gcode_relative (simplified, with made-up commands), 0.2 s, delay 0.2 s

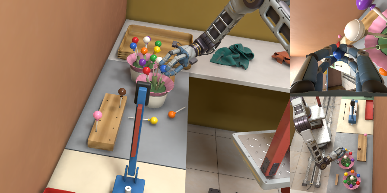R 715 311 222, -41 87 -26, 31 -13 -94, 5, tips 19 -11 145, 18 10 146, -18 15 146, -18 -11 145. Base. Camera -430 751 896, 79 -26 -56, -23 -97 11

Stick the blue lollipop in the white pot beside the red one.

G91 G1 X1.3 Y0.4 Z-4.2 A0.0 B0.0 C0.0 S0.0
